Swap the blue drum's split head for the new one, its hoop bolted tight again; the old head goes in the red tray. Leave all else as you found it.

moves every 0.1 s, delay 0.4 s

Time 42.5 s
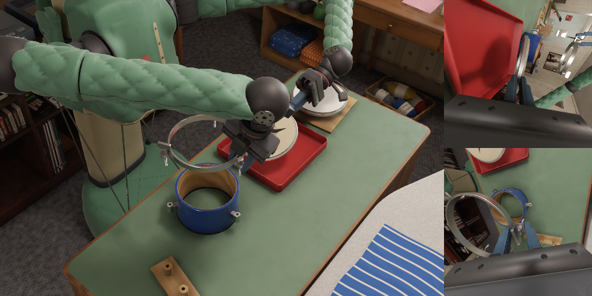C545 R512706440480597517574526438028e397648454 L549739518431537438473407475007e598721678

hold
L498498500
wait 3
L497508500
L496516500
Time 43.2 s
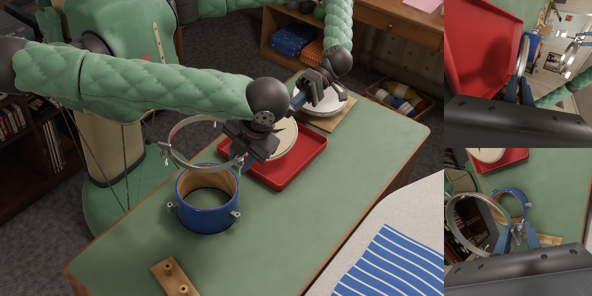C545 R512706440480597517574526438028e397648454 L548739518431537438473407475007e598720678

L496519499
L495518499
L495514499
L496508499
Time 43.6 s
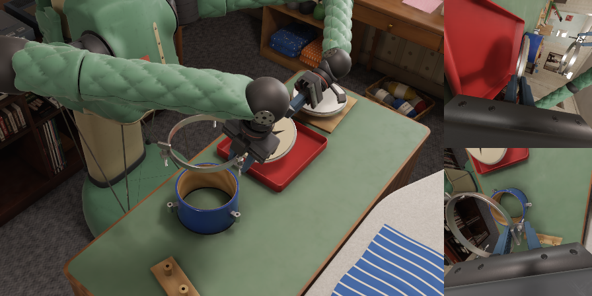C545 R511706440480597517574526438028e397648454 L547742518431537438473407475007e598721678

L498503500
L499500500500500500513
hold
hold
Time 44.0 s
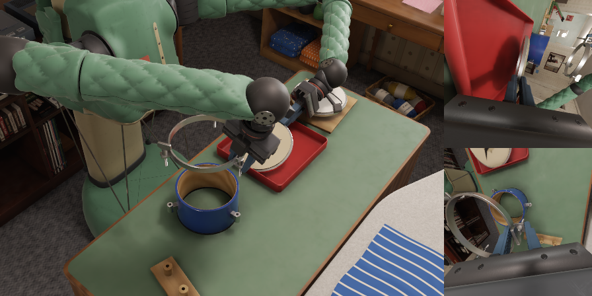C545 R512706439480597517574526438028e397648454 L546749517431537438473407475007e599725677

hold
L499500501501500499505
L498506501504500495500
L498513500508501490503
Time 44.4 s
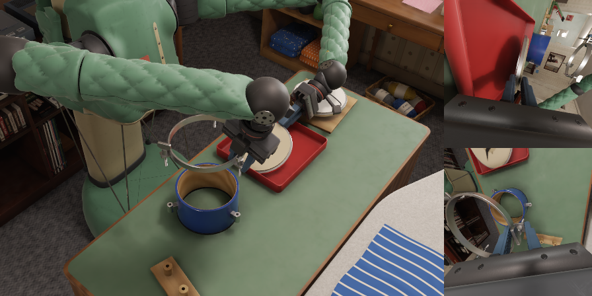C545 R512706440480597517574526438028e397648454 L546750516431537438473407475013e599726676

L499515500510501488500e500469483
L499515500511500487500
L499514501512500487500
L500513502512500487500
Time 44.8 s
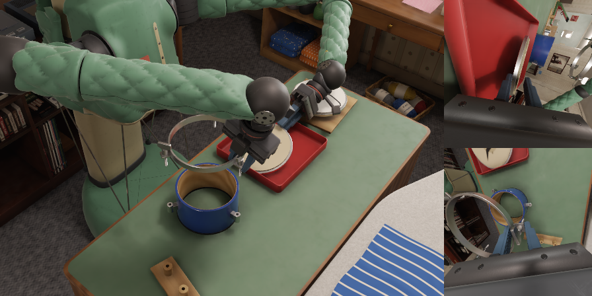C545 R512706440480597517574526438028e397648454 L545752516433543440468410471028e599723675

L505508505512500486500
L508502508511500488500
L506498507507500492503
L501498503502500497503
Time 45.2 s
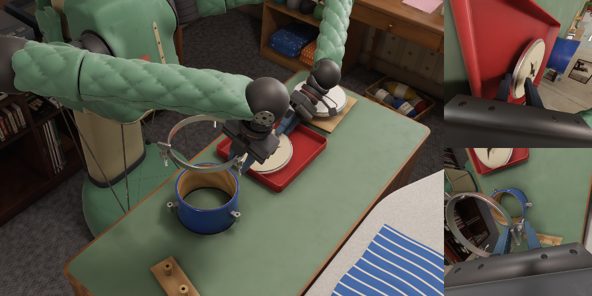C545 R511706439480597517574526438028e397648454 L545760516442564449452423457028e598708669

L500499502500500499503
L500499502500500500500
hold
hold
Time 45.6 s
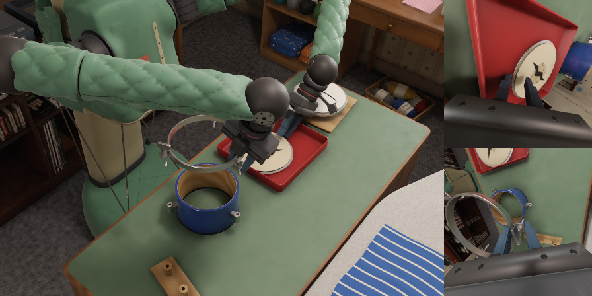C545 R511706439480597517574526438028e397648454 L548761518452577458442437449028e595695664

L502484503
L505469505e497491504
L507458508
L509453512
L517462522497499504500
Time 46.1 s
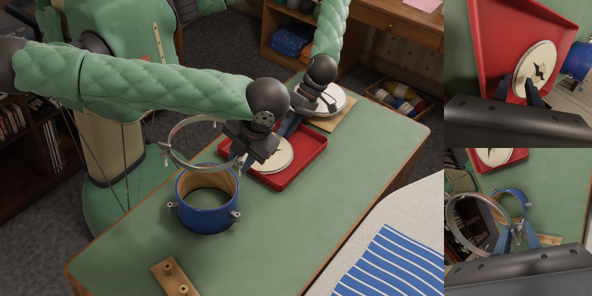C545 R512706439480597517574526438028e397648454 L548761518453578458442437448031e595695664

L525473531493498508500
L529487537491497510500e500533548
L531493540490497510500e497535549
L531496541491497509500e495536546
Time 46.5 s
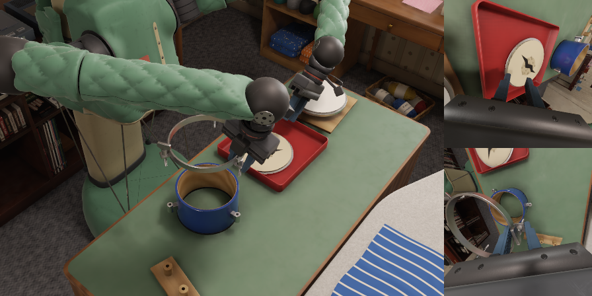C545 R511706439480597517574526438028e397648454 L551745522453578458442437448031e593689670

L530497540492498508500e492530544
L529498539494498507500
L530497540495498506500
L530497539495498505500
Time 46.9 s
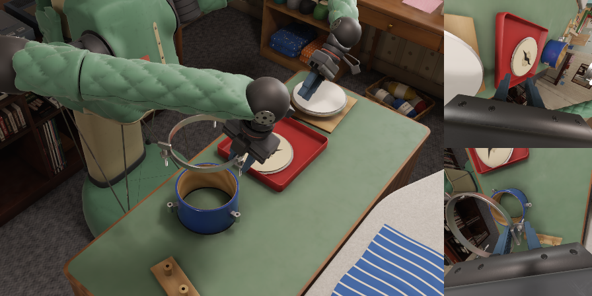C545 R512706440480597517574526438028e397648454 L562738534446567449451426454031e592701692

L531498540495497505500
L531497540494497505500e487515527
L531498540494498505500e487512525
L527503537495498504500
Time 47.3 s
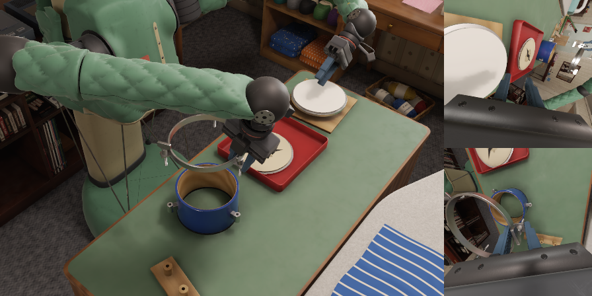C545 R512706440480597517574526438028e397648454 L577737554441553439463415462031e587712712

L523512530496498504500
L512526516497499503500
L500535501
L494535495
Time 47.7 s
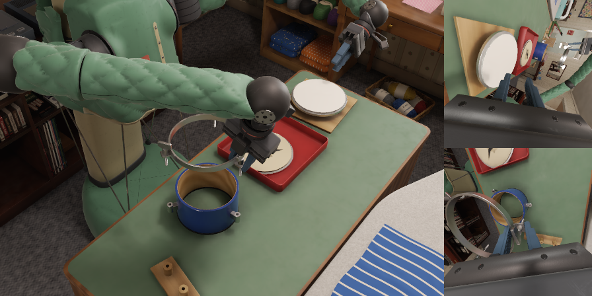C545 R512706440480597517574526438028e397648454 L592736572440543432472410468031e580720727

L494527494
L496515497
hold
hold
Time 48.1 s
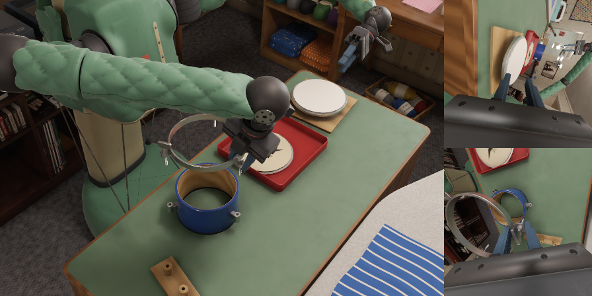C545 R512706440480597517574526438028e397648454 L598747580439537430476407472031e577725733

hold
hold
hold
hold
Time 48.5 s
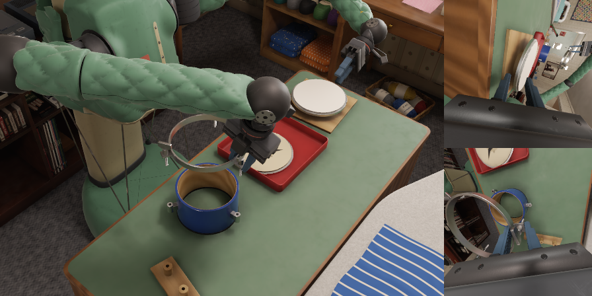C545 R512706440480597517574526438028e397648454 L597755578439537430476407472031e577727732

L498498499
hold
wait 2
L494499496e504498494
L490501492500499499500e505497492
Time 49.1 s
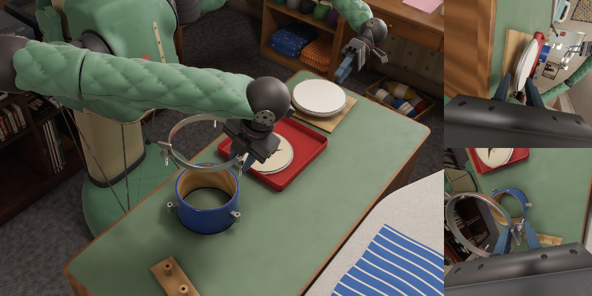C545 R512706440480597517574526438028e397648454 L597755578440537430476407472031e577727732

L490502491
L491502491
L493502492
L493502493
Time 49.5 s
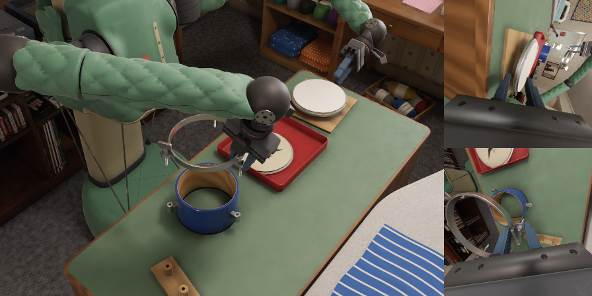C545 R512706440480597517574526438028e397648454 L596755577440537430476407472031e578727732

L495500496
hold
hold
L498499500500500500469
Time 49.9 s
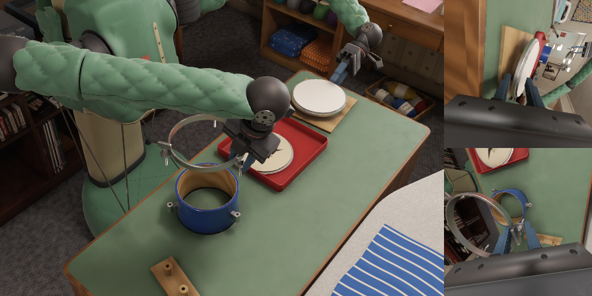C545 R512706440480597517574526438028e397648454 L592757573440538429475407471031e579726730

hold
hold
hold
hold
hold
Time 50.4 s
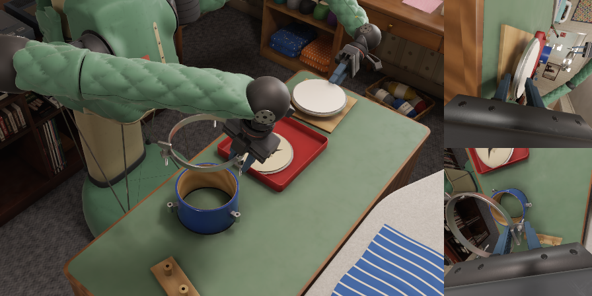C545 R512706440480597517574526438028e397648454 L592757572440538429476407471031e579726730

hold
hold
L499486499497500503500
L498471499493501507500
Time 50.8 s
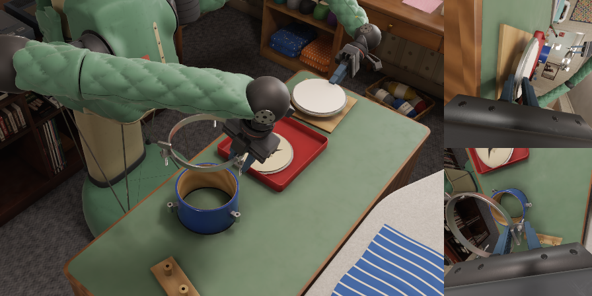C545 R512706440480597517574526438028e397648454 L592757573440537429476407472017e579727730

L498462499492501508500
L496457497492500507500e502497497
L488457487493499506500e505493492
L478465476495498504500
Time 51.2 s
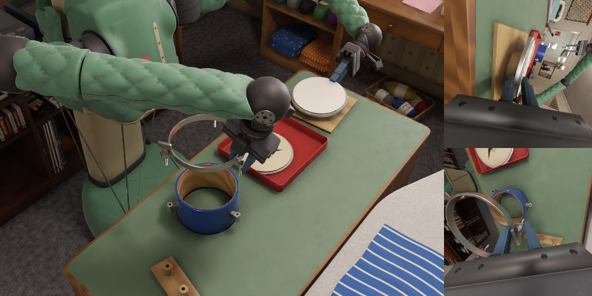C545 R512706440480597517574526438028e397648454 L592753572438530427480405477015e579727730

L469478466497497502500
L465487461498497501500
L464492460499497500500
L464493460500497500500e516494471
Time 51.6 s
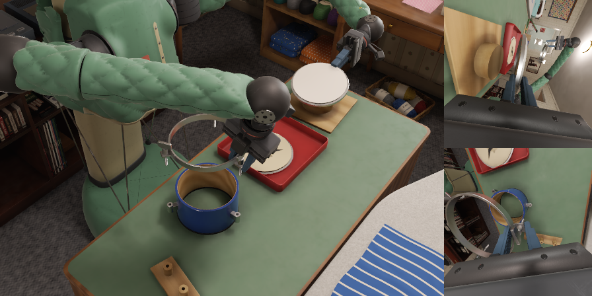C545 R512706440480597517574526438028e397648454 L588736568436516425490401487012e579726729

L463494460500497500500e516490468
L463494461500496500500e516493465
L461496461500493500500e514492467
L461497462500490500500
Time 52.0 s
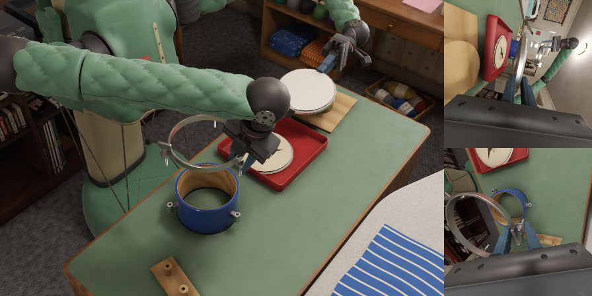C545 R512706440480597517574526438028e397649454 L573731551439514422492401489012e584724721

L461499464500488500500
L461497464500488500500
L460499464500488500500
L459500464500488499500
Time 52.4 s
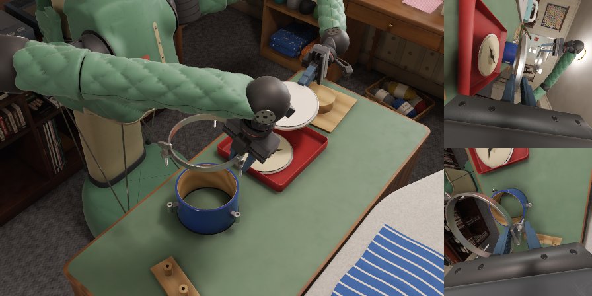C545 R512706440480597517574526438028e397648454 L557730534446514417493401488012e590719708

L460500465500488499500
L461499465500488500500
L464499468500488500500
L466500470500487500500
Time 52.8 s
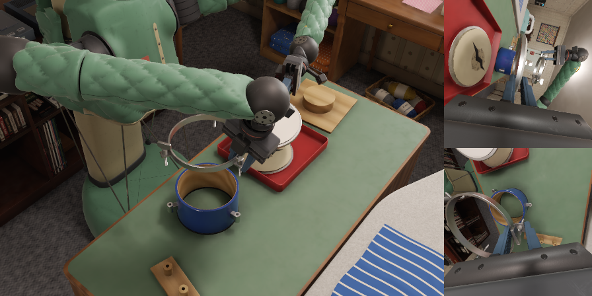C545 R512706440480597517574526438028e397649454 L540729518461514409496401487012e594709692

L468500473500486500500
L468500473500485499500
L468500473500486499500
L468500473499486500500e482483426
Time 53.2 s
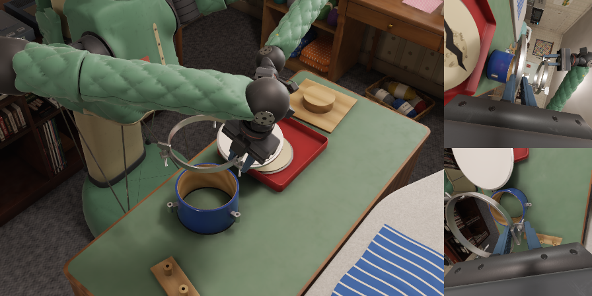C545 R512706439480597517574526438028e397649454 L525730505476514404497401486012e593691667

L468500473499486500500e478485426
L467500473500486500500e472487426
L468500475500486500500e468491430
L469499475499486500500e466494433
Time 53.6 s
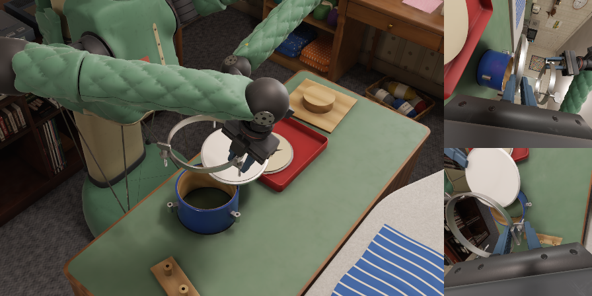C545 R511706439480597517574526438028e397649454 L511730492497514401500401486012e588678638

L471499477499487500500e466498439
L475499481500489500500e471501450
L486499490500494500500e484503472
hold
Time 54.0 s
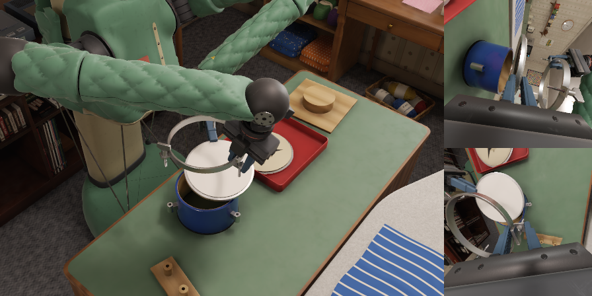C545 R511706439480596517574526438028e397648454 L496731479520514403503401486012e575670607

hold
hold
hold
hold
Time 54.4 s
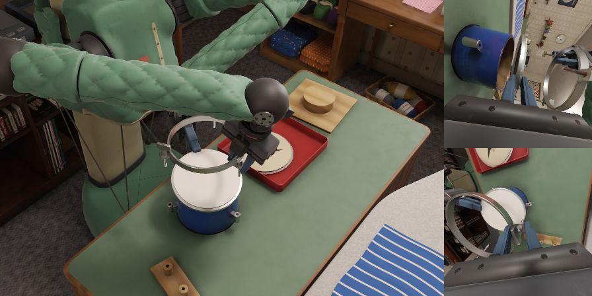C545 R511706439480597517574526438028e398648454 L487732471533514407505401487012e562668587

hold
L500498502
L501498503
L501498503
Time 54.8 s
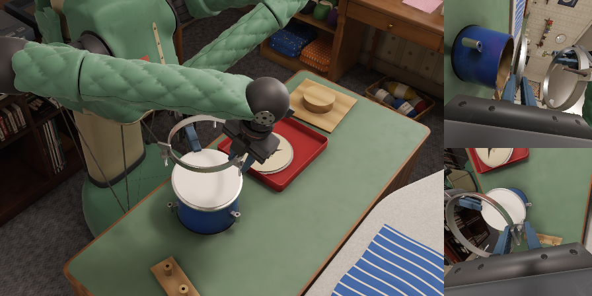C545 R512706439480597517574526438028e397648454 L487732472533514407505401487012e562668587

hold
hold
hold
L499503500498500499500
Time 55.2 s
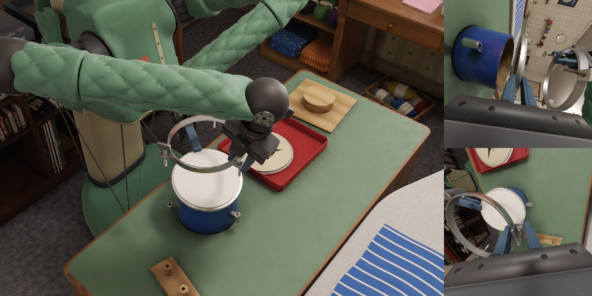C545 R511706439480597517574526438028e397648454 L488732472533514407505401487012e563668587

L499507500497500498500
L500509500
L500509501499500500500
L500507502
L499504503
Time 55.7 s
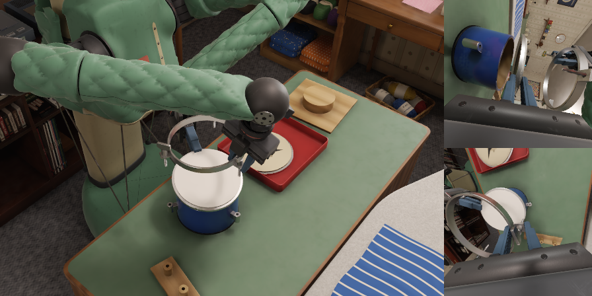C545 R511706439480597517574526438028e397648454 L488732472533513406504401488012e563669587

hold
L499498503
hold
L500498502500500500510
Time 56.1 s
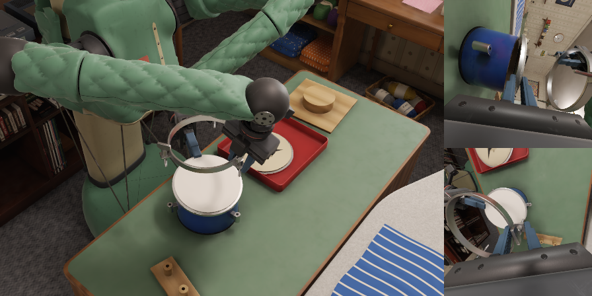C545 R511706439480597517574526438028e397648454 L488737471533511406504401490012e563673584

L500499502500500500507
hold
hold
hold
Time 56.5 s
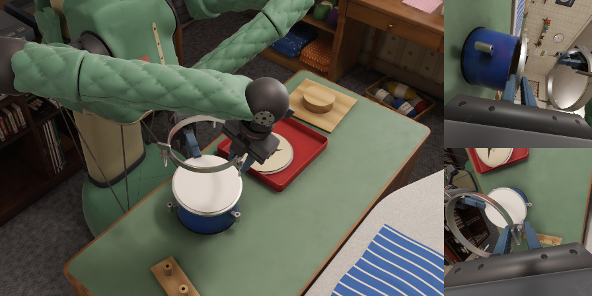C545 R511706439480597517574526438028e397648454 L487737472533511406504401490012e563673584

L498500504503499501500e499499500
L498504507506499502504e499498501
L498509505506499502500e502504499
L499512504505499502505e503508497
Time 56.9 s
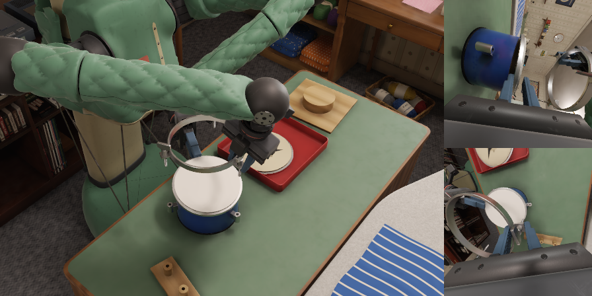C545 R511706439480597517574526438028e397648454 L487737472533511406504401490019e563673584

L498509508504500502500e503506499
L496504514503500501500e503502502
L493498520502500501500e502499504
L492495522e502498505
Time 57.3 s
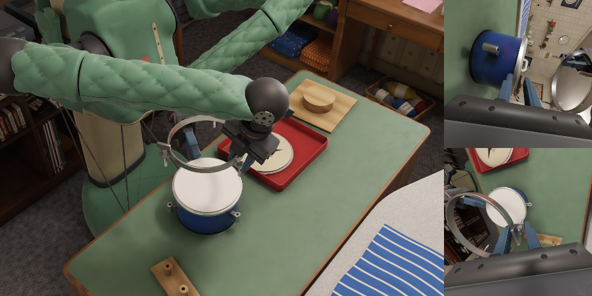C545 R511706439480597517574526438028e397648454 L487739473534517407505401484023e563672584

L494495515
hold
hold
hold
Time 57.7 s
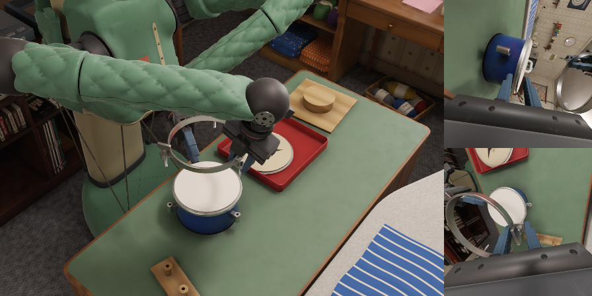C545 R512706439480597517574526438028e397648454 L485743479533523409508403478024e563672585

hold
hold
hold
hold
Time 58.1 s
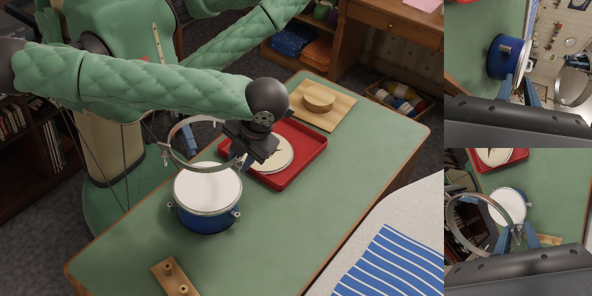C545 R511706439480597517574526438028e397648454 L484742482533524409508403478024e563671586

hold
R500513501 L494493497502493501494
R499529502 L487488493503486502488
R498541501 L482487491503483502500
R498546500e509521485 L483487492503482502496e469497467
